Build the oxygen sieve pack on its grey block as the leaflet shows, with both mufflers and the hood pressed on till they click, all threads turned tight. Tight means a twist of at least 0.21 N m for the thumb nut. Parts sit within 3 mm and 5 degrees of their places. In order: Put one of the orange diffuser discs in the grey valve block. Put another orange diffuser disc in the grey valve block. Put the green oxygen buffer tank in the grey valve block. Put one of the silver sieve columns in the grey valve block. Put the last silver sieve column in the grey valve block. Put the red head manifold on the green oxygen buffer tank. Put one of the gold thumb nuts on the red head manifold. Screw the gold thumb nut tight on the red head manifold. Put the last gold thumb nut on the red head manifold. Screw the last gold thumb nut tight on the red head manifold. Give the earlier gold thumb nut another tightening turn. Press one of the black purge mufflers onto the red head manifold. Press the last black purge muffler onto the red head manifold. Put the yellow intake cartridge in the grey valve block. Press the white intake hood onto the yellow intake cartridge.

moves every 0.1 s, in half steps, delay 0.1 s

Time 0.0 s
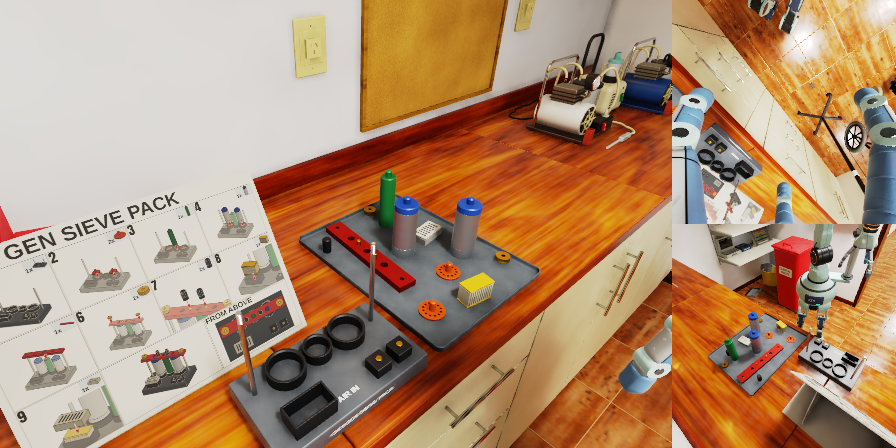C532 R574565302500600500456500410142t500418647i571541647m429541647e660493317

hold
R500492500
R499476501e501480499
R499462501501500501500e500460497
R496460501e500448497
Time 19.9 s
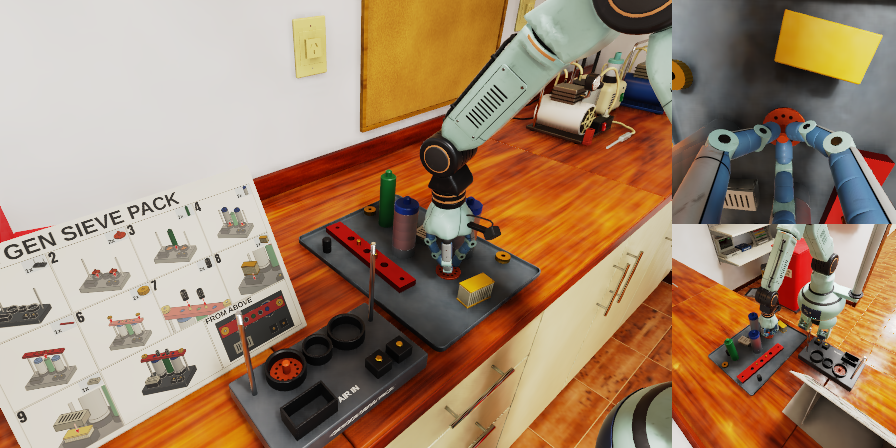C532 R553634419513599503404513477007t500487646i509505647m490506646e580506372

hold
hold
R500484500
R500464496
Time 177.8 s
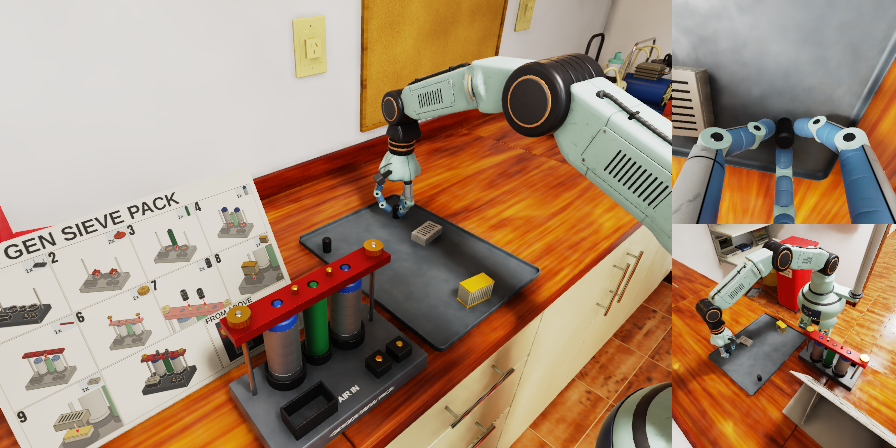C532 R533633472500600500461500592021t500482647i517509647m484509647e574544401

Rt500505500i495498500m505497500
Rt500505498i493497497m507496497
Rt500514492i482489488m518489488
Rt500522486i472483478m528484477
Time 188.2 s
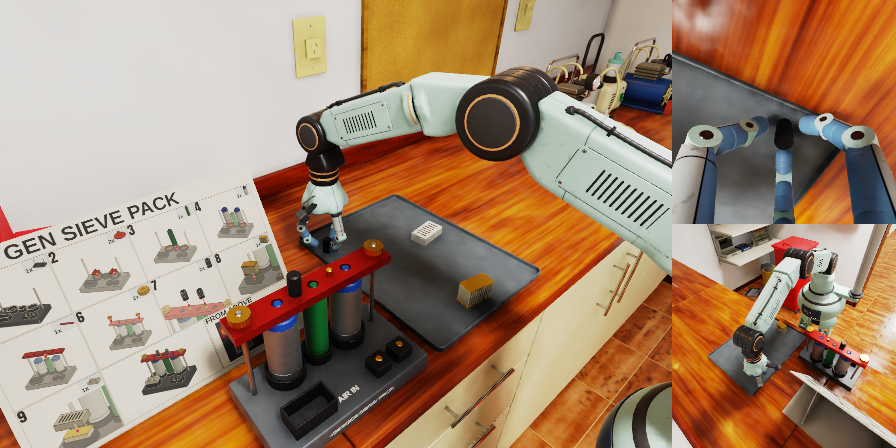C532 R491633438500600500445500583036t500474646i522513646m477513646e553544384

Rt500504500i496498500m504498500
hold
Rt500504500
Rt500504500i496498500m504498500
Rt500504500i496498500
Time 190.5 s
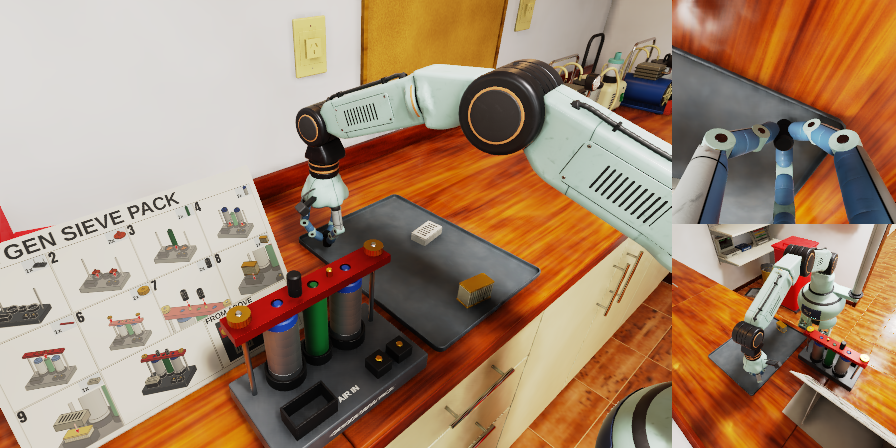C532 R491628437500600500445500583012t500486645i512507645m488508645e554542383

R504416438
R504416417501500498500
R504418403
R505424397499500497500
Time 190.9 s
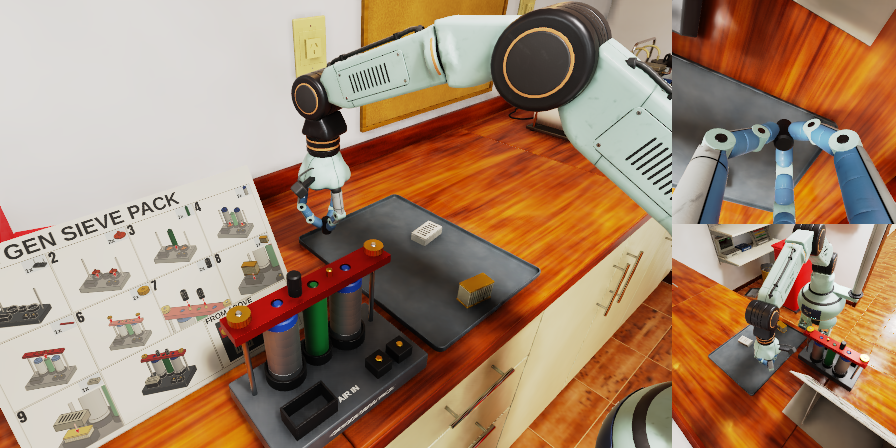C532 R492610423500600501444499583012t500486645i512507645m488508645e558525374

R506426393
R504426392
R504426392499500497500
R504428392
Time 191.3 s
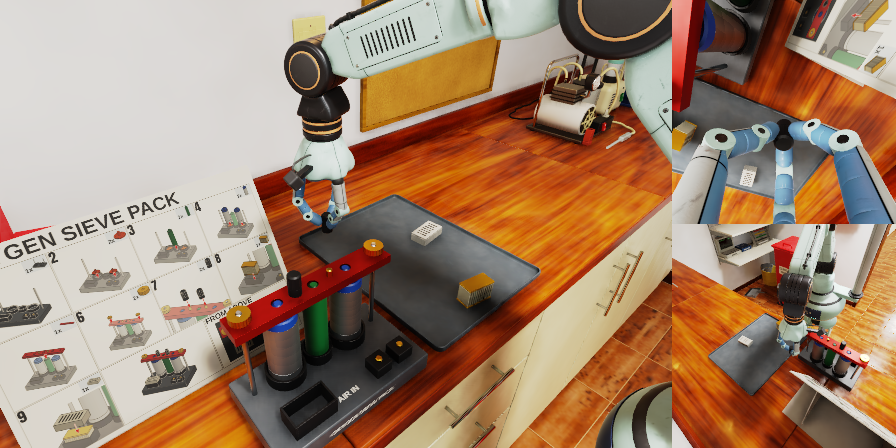C532 R493594399501600501444500583012t500486645i512507645m488508645e565509360

R503428394
R503432394499502497500
R503448401
R504470412
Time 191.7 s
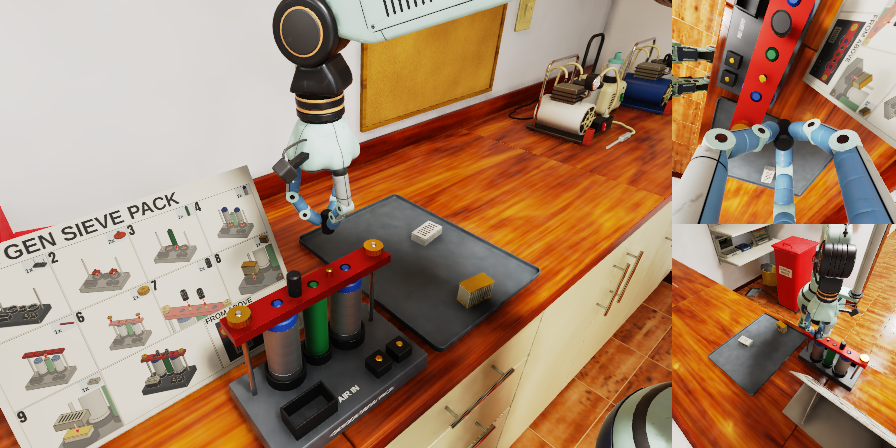C532 R494578376502600502445500583012t500486645i512507645m488508645e572499347

R502502442
R501524468
R499522488
hold
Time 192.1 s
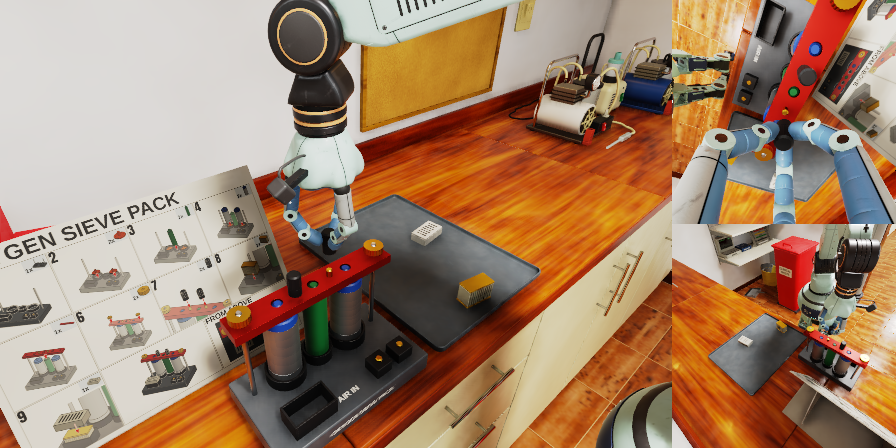C532 R495580365503600501445500584012t500486645i512507645m488508645e575496342

hold
hold
R500508500
R499518502
R499522502497500501500
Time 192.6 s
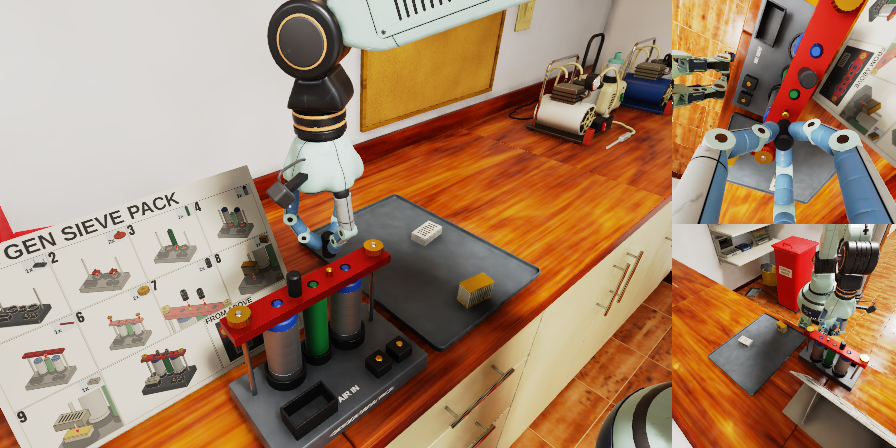C532 R495580365503600501445501584012t500486645i512507645m488508645e575496342

R499522502
R499520502
R500518500
R500514500
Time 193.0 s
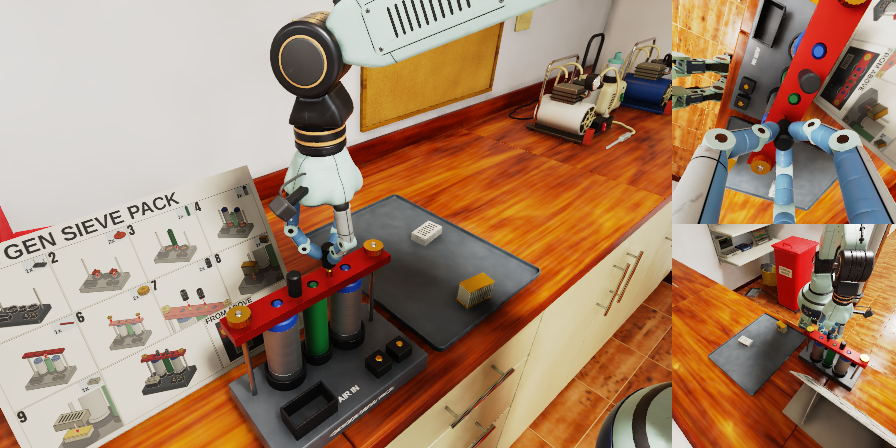C532 R495585365502600500445501583012t500486645i512507645m488508645e574497343

R500510500
hold
hold
hold
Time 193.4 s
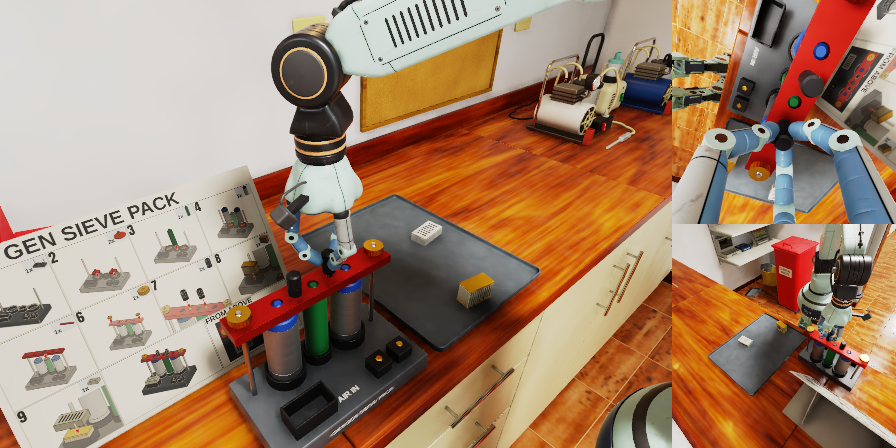C532 R495587365502600500445501584012t500486645i512507645m488508645e573497343

R500506500
R500512500t500522486i473485479m526482479
R500514500
R500512500
R500512500
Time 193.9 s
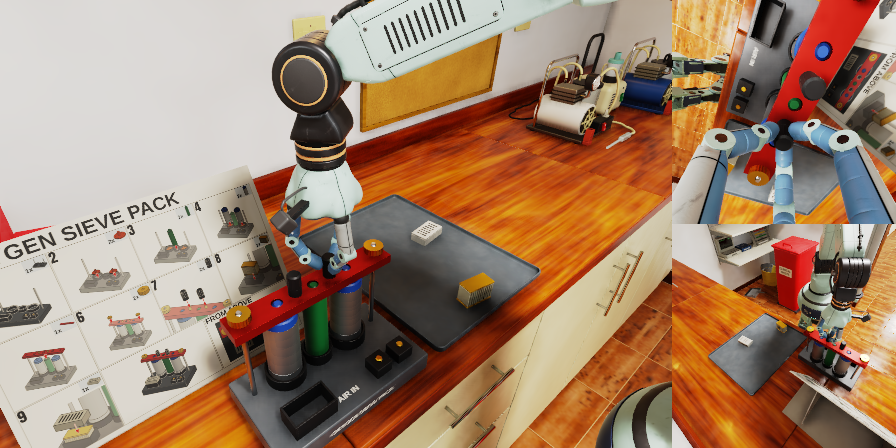C532 R495589365502600500445501584012t500486645i511507645m487507645e572497343

R500516500
R498516499
R498516499
Rt500522487i474485481
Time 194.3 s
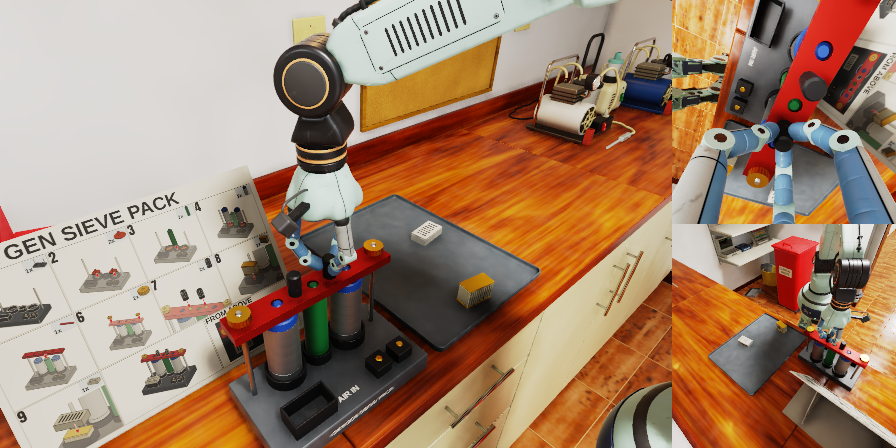C532 R495590365502600500445501584012t500486645i511507645m487507645e572498343

Ri473484479m528484479
R500512500
R500504500
R500496500
R500494500
hold
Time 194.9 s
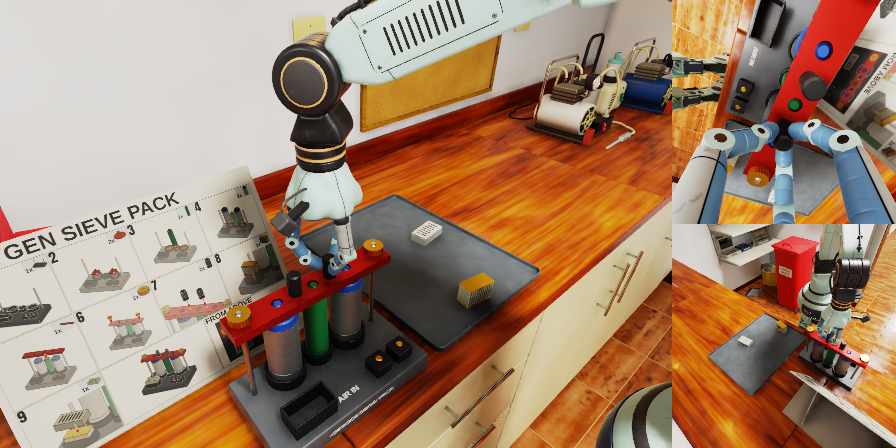C532 R495590365502600500445502584012t500486645i511507645m487507645e572498343

hold
R500500500
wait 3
Rt500514493i482490489m518489489
Rt500502499i497498499m503498499
Rt500498500i501501500m499501500
Rt500497500i503502500m497502500
Rt500497499
hold
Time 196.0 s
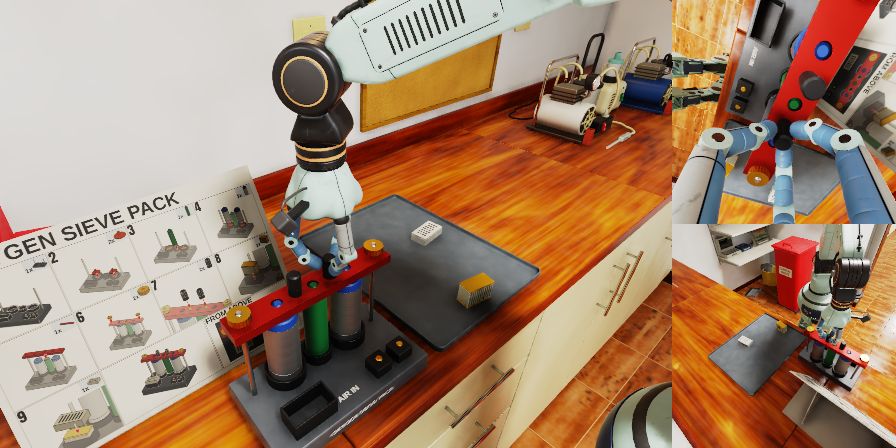C532 R495589365502600500445501584017t500483646i514508646m485509646e572497343

Rt500499500i502501500m499501500
Rt500498501i503501500m498501500
Ri503502501
Rt500498501i503501501m498501501
Rt500498501i502501501
hold
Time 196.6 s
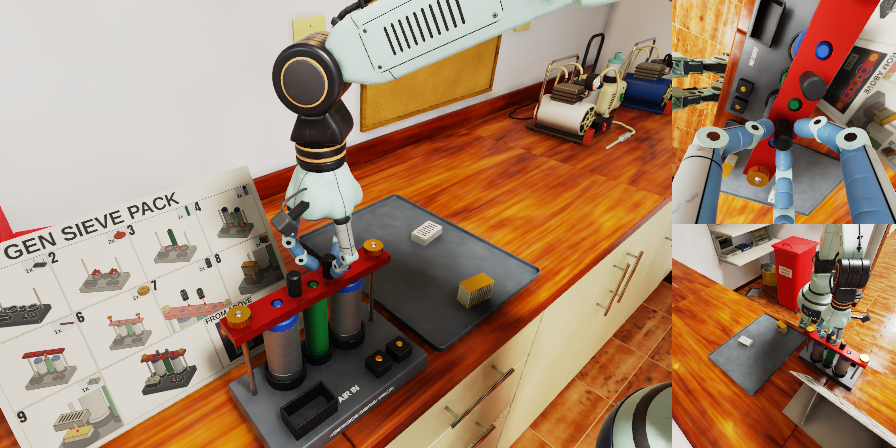C532 R495590365502600500445501584026t500479646i518510646m482511646e572497343

hold
R500480500t500490500i509505500m491505500
R502458501t500488500i511506500m489506500
R510438502500506500500t500490500
R524432511501518498500i505503500
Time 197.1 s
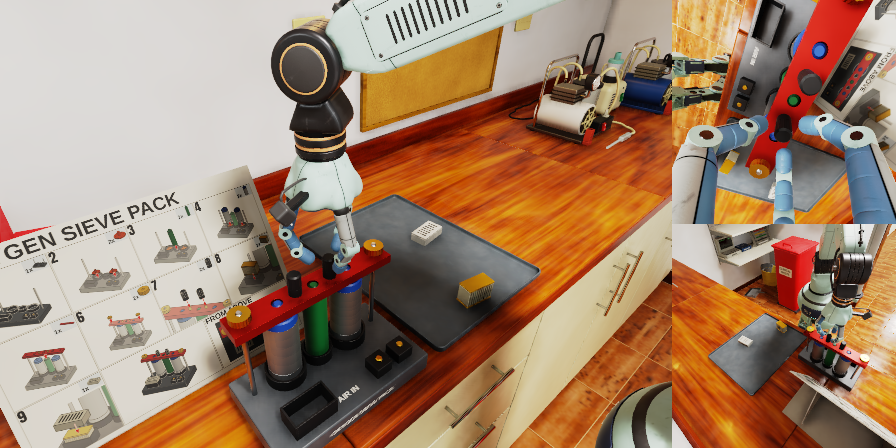C532 R495585366502600500445501584041t500471647i524514647m476514647e574497343

R557456530501538498500
R589494546502558496500
R603528553502570495500
R602550550502572495500
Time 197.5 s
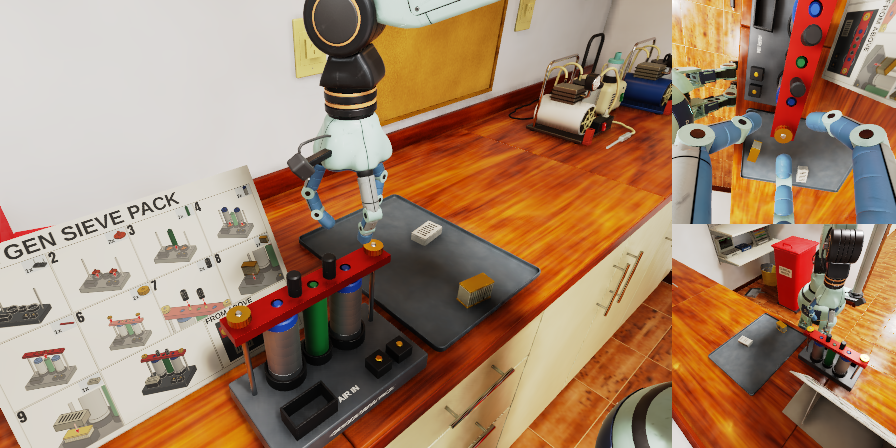C532 R506576372503600500470501595051t500466647i529517647m471517647e584492342

R600560551501572494500
R600558551501572494500
R600558551501572494500
R600560551501572494500
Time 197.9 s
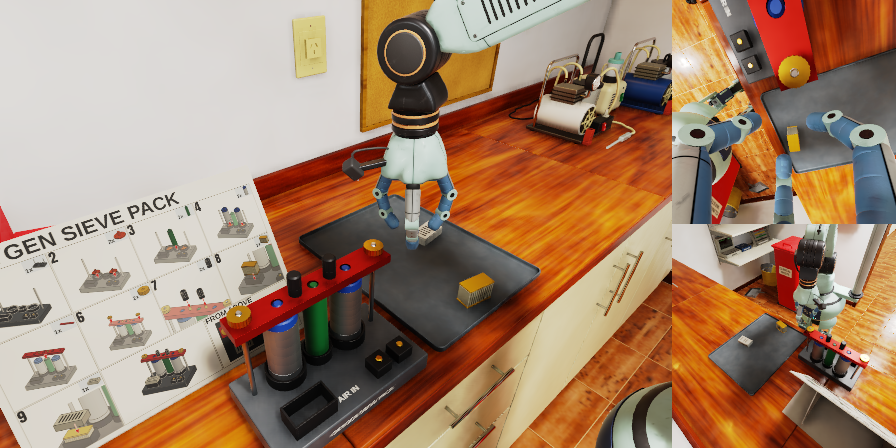C532 R529588383507600497525501597051t500466647i529517647m471517647e593489344

R598562550499572493500
R594566549498570495500
R581570540500560496500
R559568529500546496500
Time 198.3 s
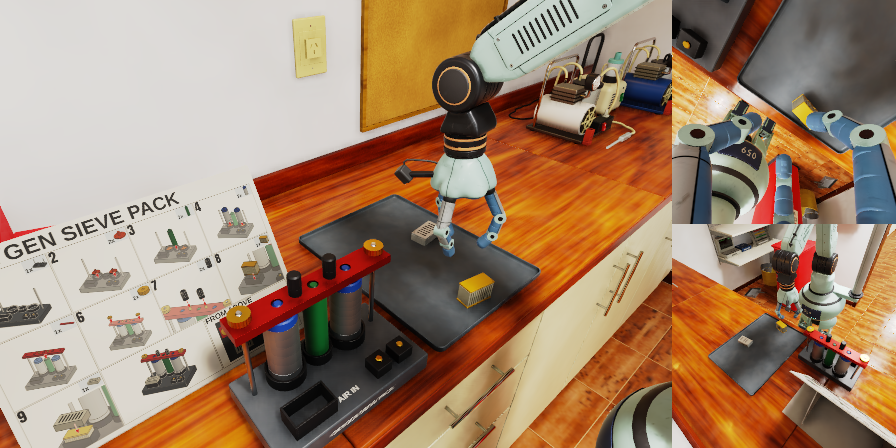C532 R550602394507599491572501570051t500466647i529517647m471517647e596489349

R536562518501528498500
R517550510501512498500
R506528505
hold
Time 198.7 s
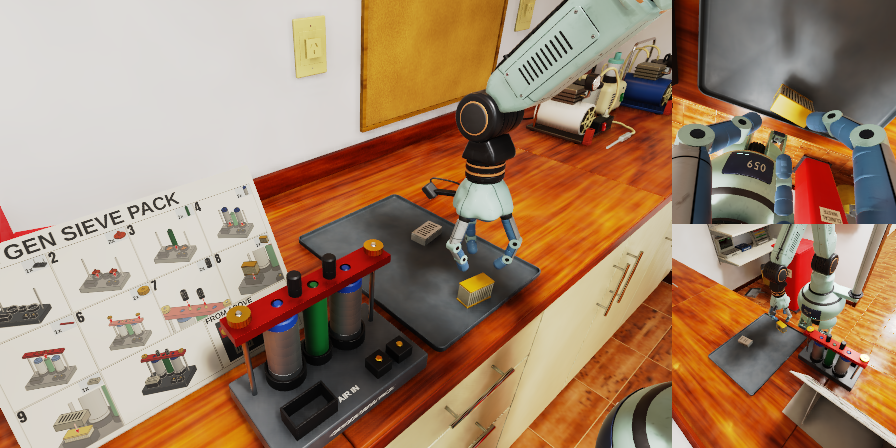C532 R559615399507599489586500551051t500466647i529517647m471517647e593492356

hold
hold
R499514497500502500500
R497528497
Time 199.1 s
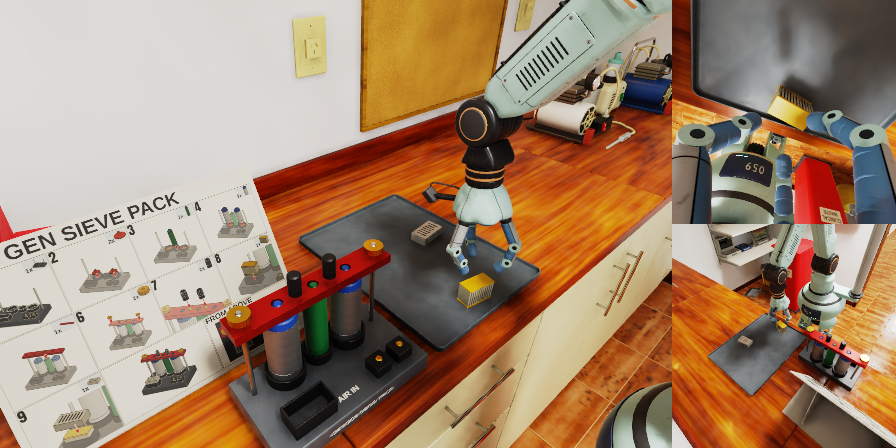C532 R559616399507599489586499551051t500466647i529517647m471517647e593493357

R497542497500502500500
R498548499
R500542500502502501500
R500530500
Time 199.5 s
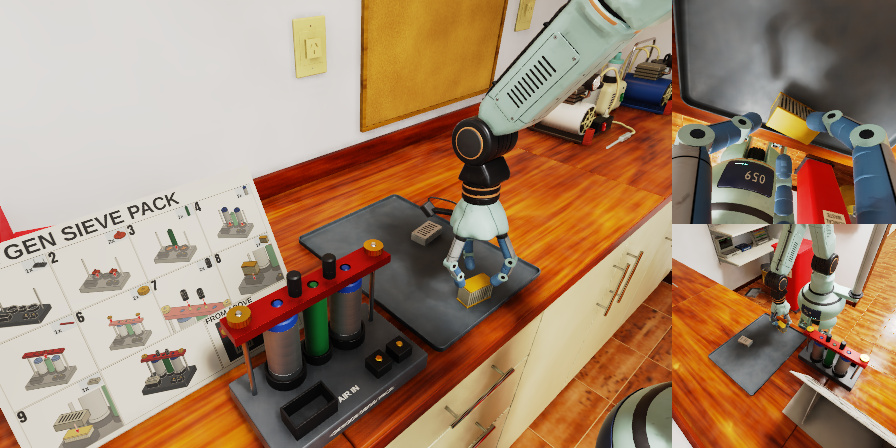C532 R559625399507599489587499549051t500466647i529517647m471517647e589496362

R500516500
hold
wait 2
Rt500509500i494497502m506497502
Ri492495500m508495500
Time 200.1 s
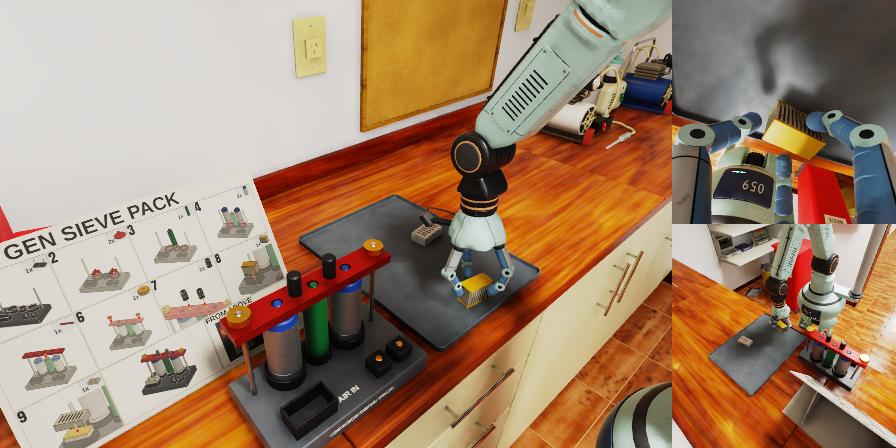C532 R559629399507599490587499549051t500466647i529517647m471517647e588497364

Ri491495500m509495500
Ri490494498m511494498
Ri490494498m510494498
Rt500501500i489494497m511494497
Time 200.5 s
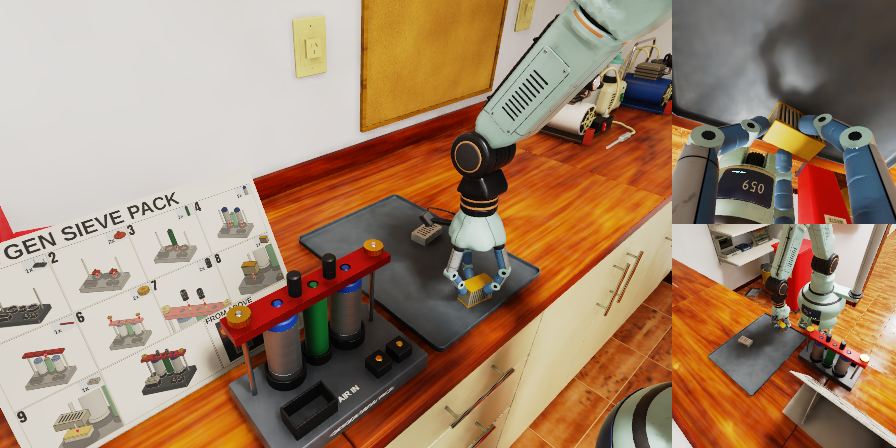C532 R559629399507599490587499549034t500475647i522512647m478512648e588497364

Rt500502499i490496497
Rt500504499m511497496
Rt500506498i490498497
Rt500507498
Rt500508498
hold
R500498500
R501484498
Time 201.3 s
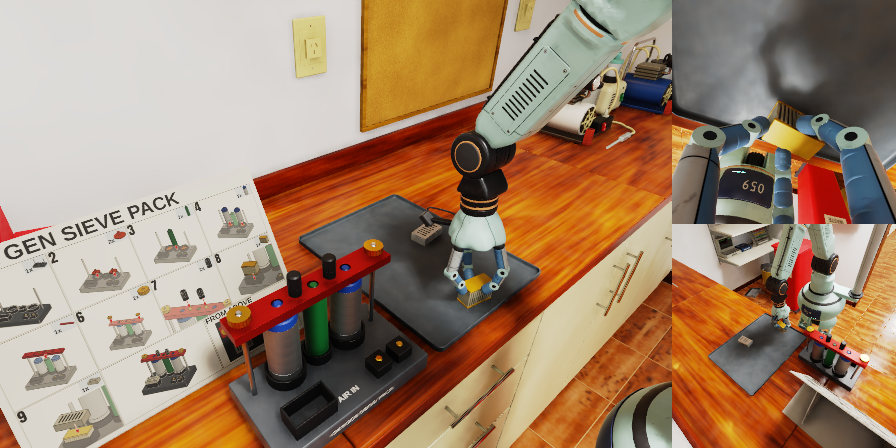C532 R559629399507599490587499549031t500476647i521511648m479511648e588497363

R500468496498498499500
R493452477498486499500
R485446454500470500500
R479450434500446500500
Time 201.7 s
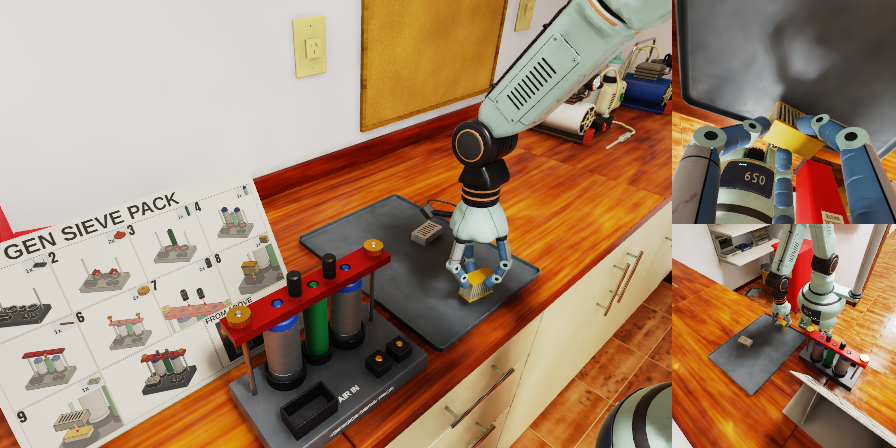C532 R558622397508599490585499552031t500476647i521512648m480511648e590494359

R475462419498426499500
R474474416498416499500
R474482416497414501500
R472486415497412501500
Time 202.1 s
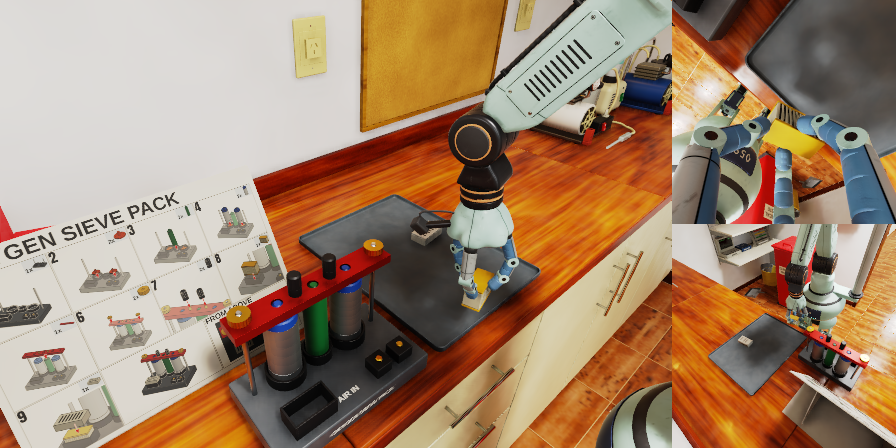C532 R554614380512599495549498587031t500476647i521512648m480511648e595489346

R470486416498412499500
R464486418498414499500
R456488421498414499500
R449488427498412499500
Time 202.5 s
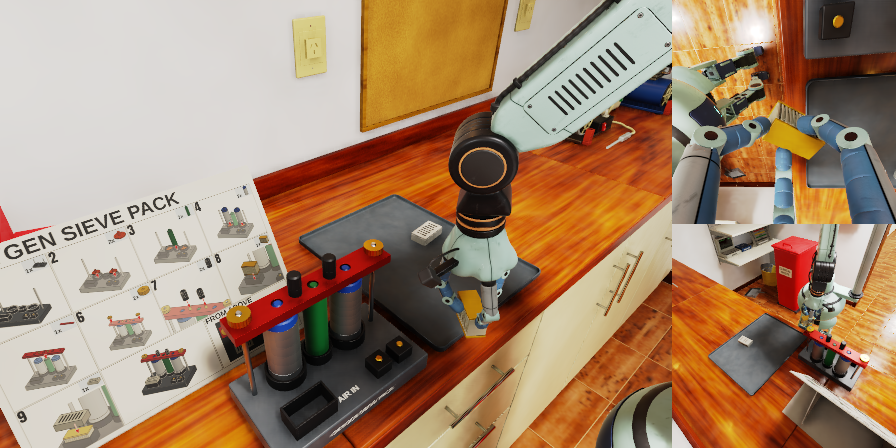C532 R547610362513599503485499599031t500476647i521512648m480511648e597487338

R442488433497414501500
R436486438497414501500
R430486445498412499500
R425486453498412499500
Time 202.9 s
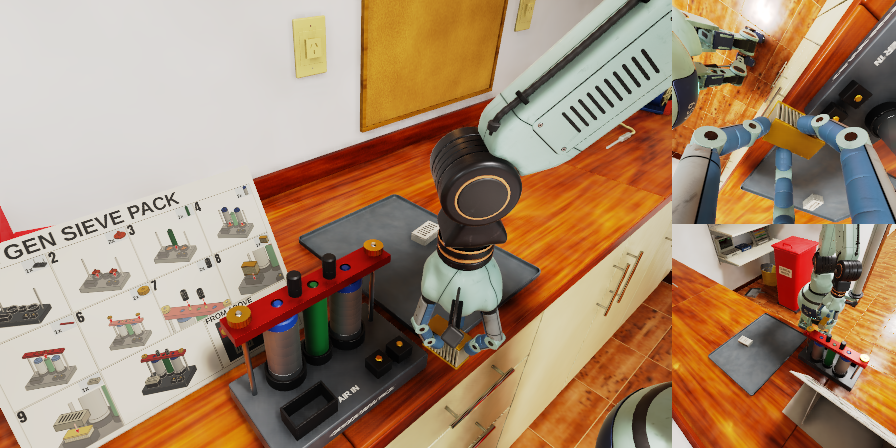C532 R535607347508599510428499569031t500476647i521512648m480512648e595487334

R422488463498414499500
R419488470498416499500
R417490474499414502500
R416496478499414502500
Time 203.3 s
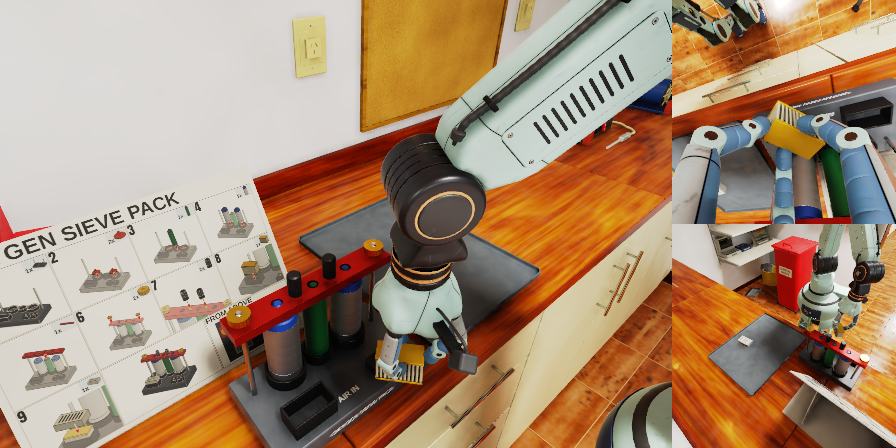C532 R518604338502599513400500510031t500476647i521512648m480512648e586489332

R414502481500416500500
R414512488500428500500
R421524495499444502500
R443532505499464502500
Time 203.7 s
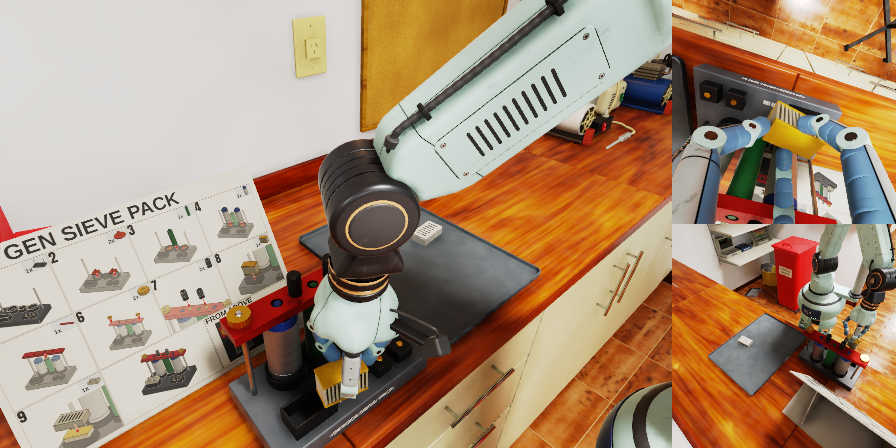C532 R500605334494599512413501451031t500476647i521512648m480512648e576494331

R469530510499484502500
R488518508
R497506503
R499500502
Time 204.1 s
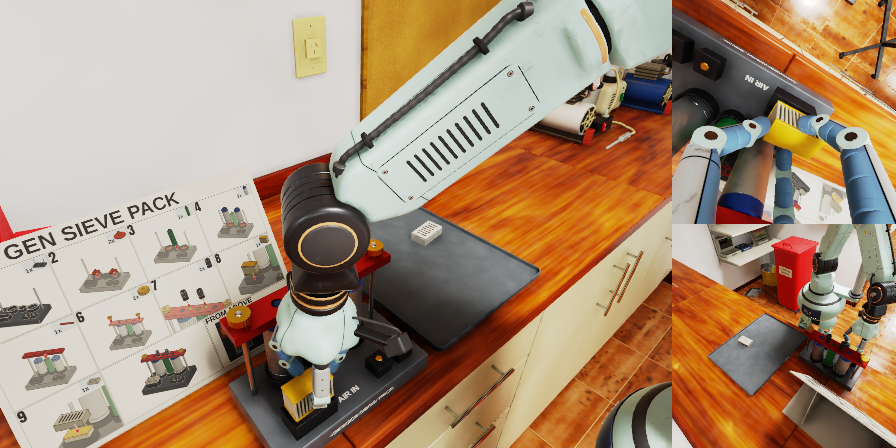C532 R491611335492599510422500437031t500476647i521512648m480512648e568499331

hold
hold
R501504503499498502500
R501506507497498501500
R501508507496500500500
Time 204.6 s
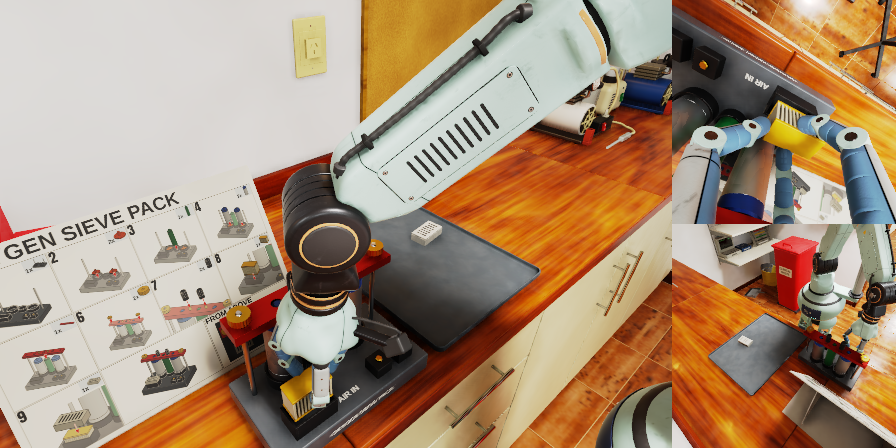C532 R491611335491599510423499437031t500476647i521512648m480512648e568499332

R500510504496500500500
R499510502496500500500
R500510500
R500512500
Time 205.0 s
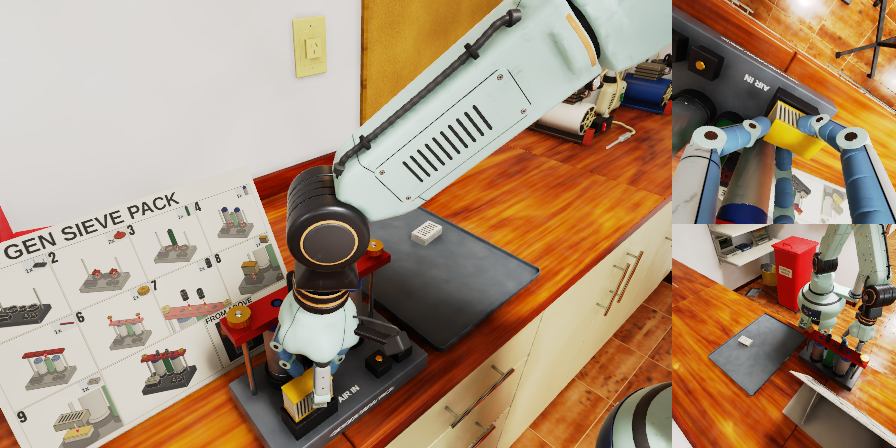C532 R491613336491599506423497437031t500476647i521512648m480512648e567499333

R500512500
R500510500
R500510500
R500510500
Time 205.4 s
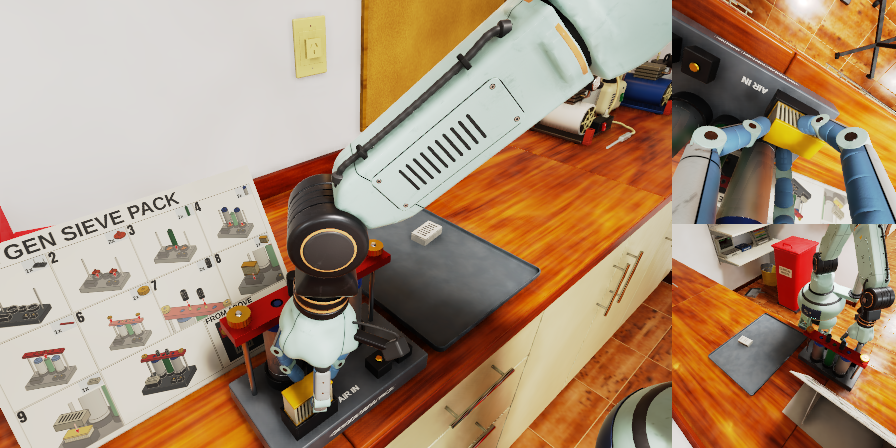C532 R491616336491599506423497437031t500476647i521512648m480512648e566500333

R500510500
R500510500
R500512500
R500512500
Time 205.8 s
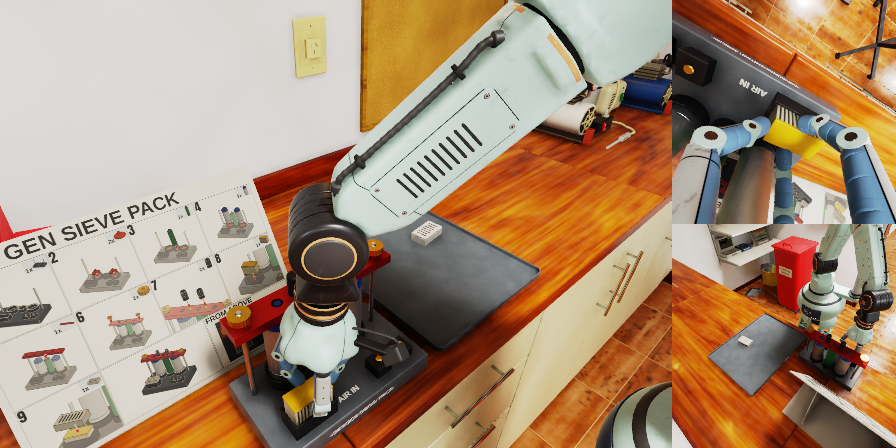C532 R491618336491599506423497437031t500476647i521512648m480512648e565501333

R500510500
R500510500
R500510500
R500510500
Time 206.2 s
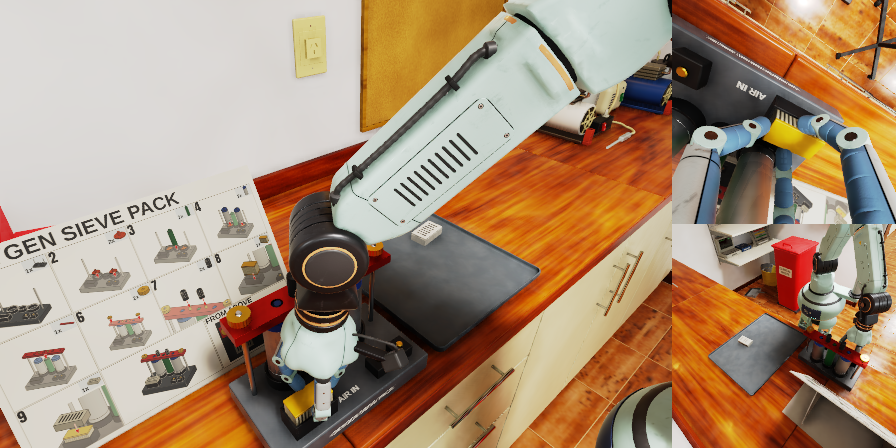C532 R491620336491599506423497437031t500476647i521512648m480512648e563502333

R500500500
Rt500499500
Rt500498499
Rt500498499
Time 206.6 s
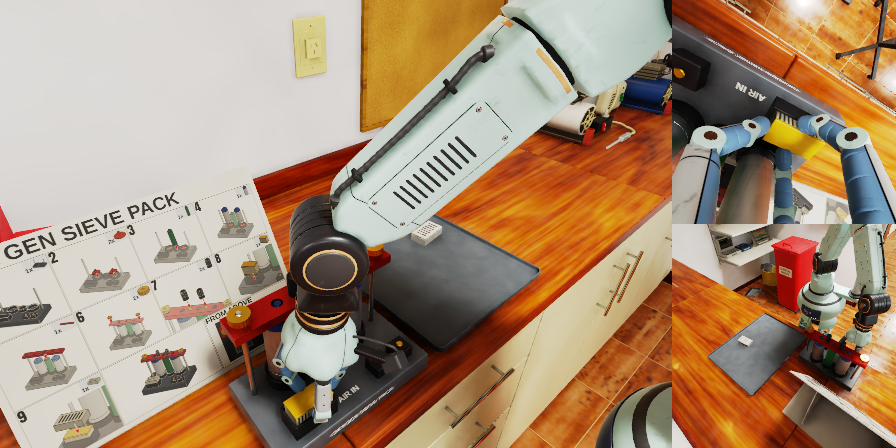C532 R491621336491599506423497437032t500475647i521511648m479511648e563502333

Rt500500498m511497496
Rt500502499
Rt500504500m510498497
Rt500502500i495499499m505499499
Rt500499500i501500500m499500500
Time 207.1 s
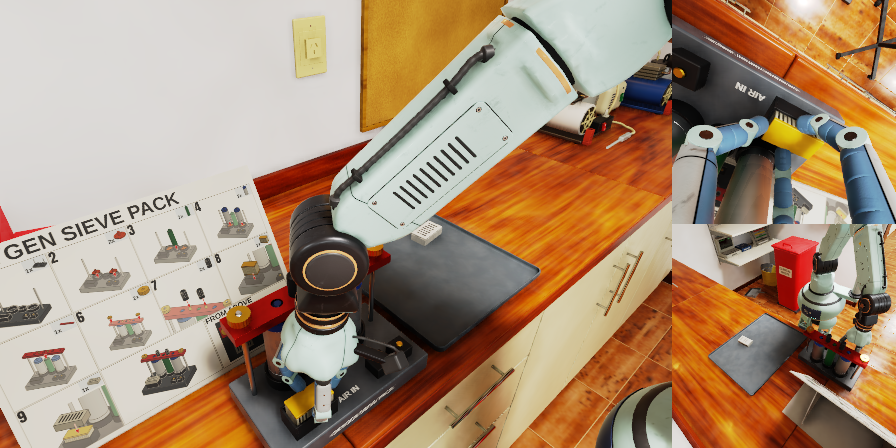C532 R491621336491599506423497437032t500474646i521511648m479511648e563502333

Rt500496500i502501500m498501500
Rt500494500i504502500m497502500
Ri507505499m493505499
Rt500499500m495504499
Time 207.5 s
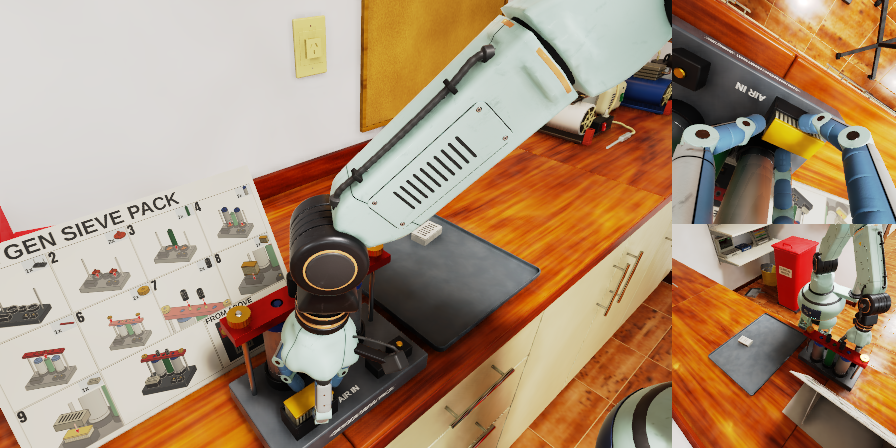C532 R491621336491599506423497437040t500469646i524512648m476512648e563502333

Rt500502500i502503499m498503499
Rt500502500i499501499
Rm501500499
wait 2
R501484498t500492500i506503500m494504500
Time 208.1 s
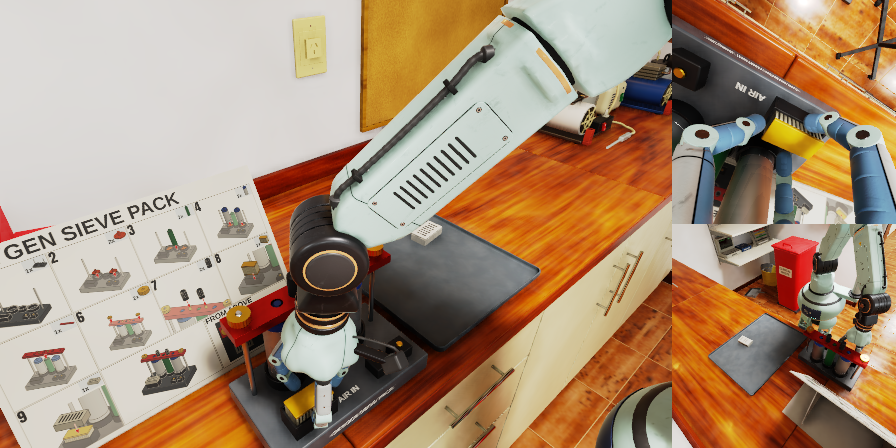C532 R491621336491599506423497437044t500470646i526516647m474515647e563502333

R505466494t500491500i507504500m493504500
R519446487t500493500
R535434481
R558426493501498498500
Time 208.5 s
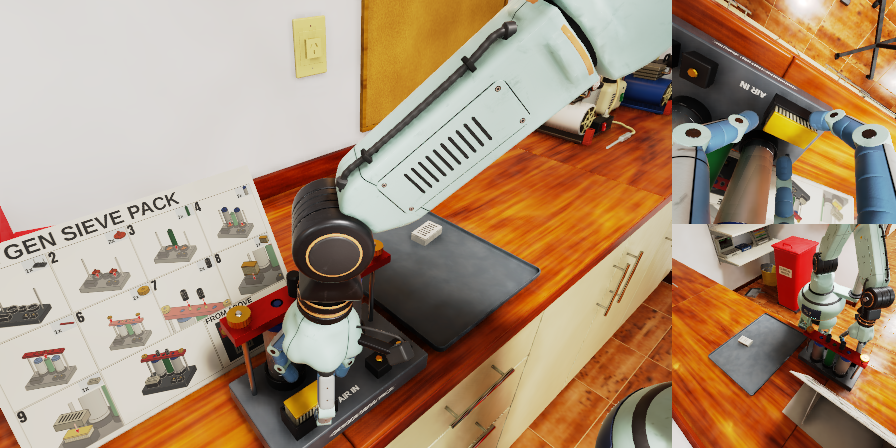C532 R492614335490599506423497437059t500462646i532519647m468519647e568499332

R579428514
R591448541500498500500
R596472565501498498500
R595492582502498496500
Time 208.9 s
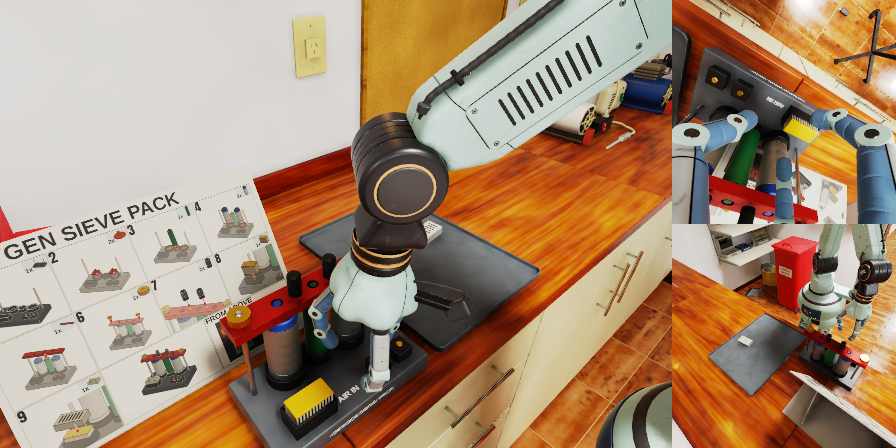C532 R508599338490599506424496435061t500462646i533519647m467519646e587489333

R588506588501496498500
R583514594503496499500
R579516599
R572516604503498497500
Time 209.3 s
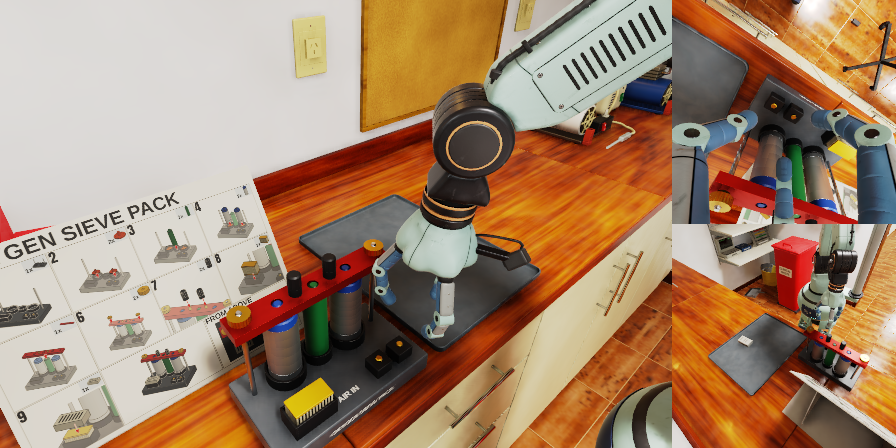C532 R527600357490599507426497433061t500462646i533519647m467519646e601485335

R564518607
R555518612503498499500
R548518618503496499500
R540518621
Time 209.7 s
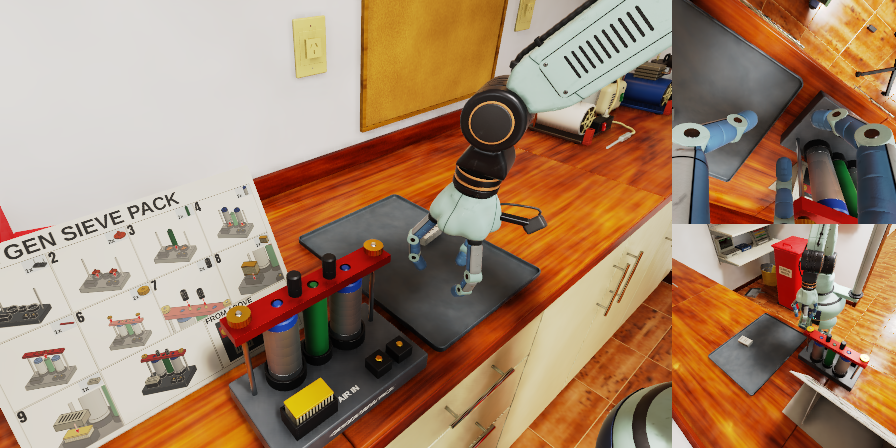C532 R541603380490599507427497432061t500462646i533519647m467519646e603485338

R533518622503498497500
R523518624505498498500
R516516626504498500500
R513518628503498499500
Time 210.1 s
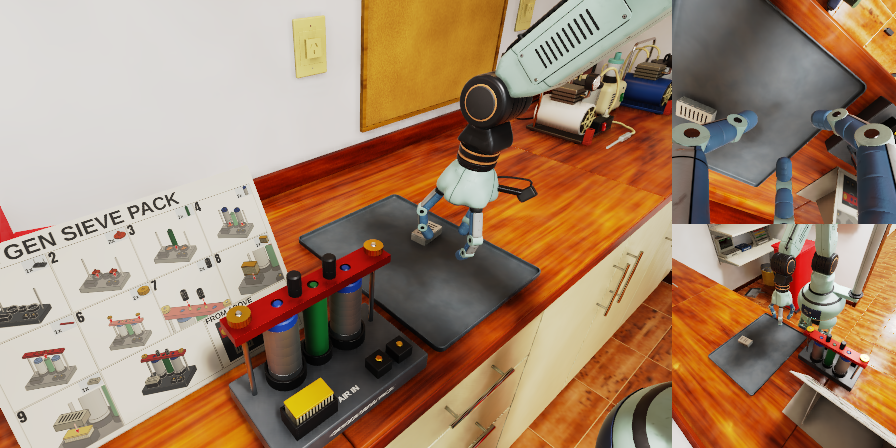C532 R547607406490599508428498430061t500462646i533519647m467519646e597489350

R508520629503498499500
R507526626504496500500
R507530621
R507538606
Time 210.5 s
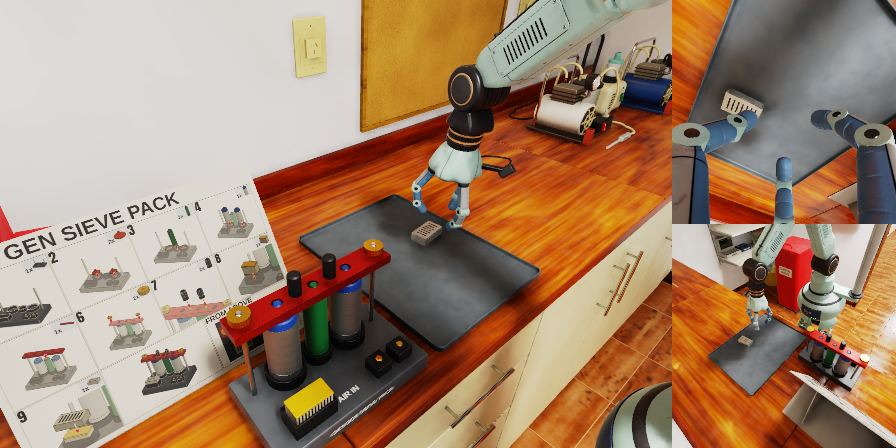C532 R549611433490599508430499429061t500462646i533519647m467519646e592498367

R507544588503500499500
R504546561
R502542536
R502526516
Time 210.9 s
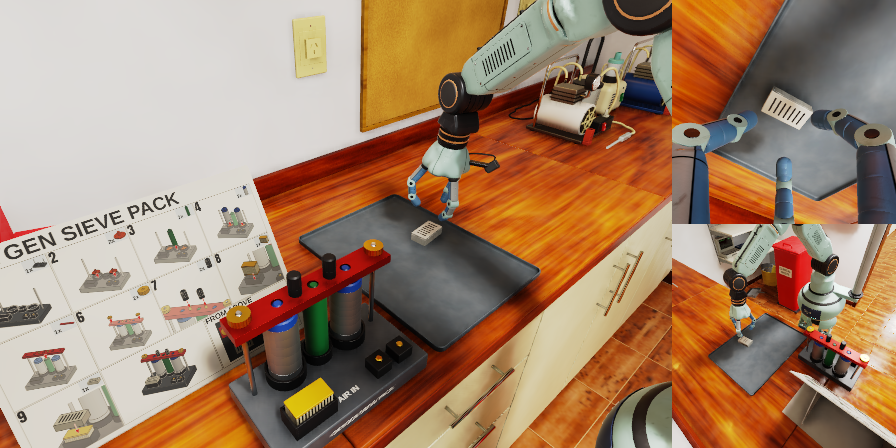C532 R550619452490599509430500428061t500462646i533519647m467519646e588508381

hold
R500502500502500501500
R500500500
R500502500
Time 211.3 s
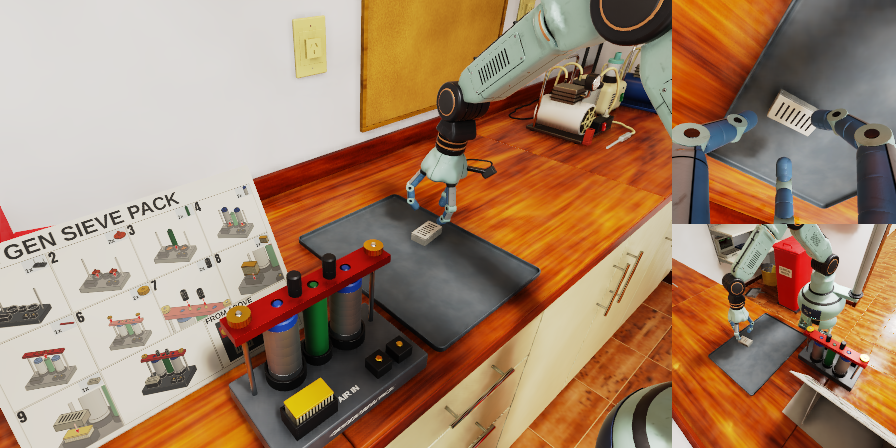C532 R550623454490599510430500428061t500462646i533519647m467519646e588511384

R498514499
R496528498
R496542498500498500500
R496550498
